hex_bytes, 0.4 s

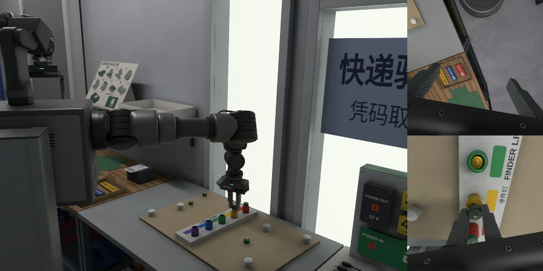R 131 650 1347, 3 100 6, -85 0 52, 22. L -598 197 1340, 0 100 0, -98 0 -19, 110. Base. Camera 737, 0 25 97, 100 0 0

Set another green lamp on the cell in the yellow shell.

8047F7852800800800D91800800800800800800000800800800
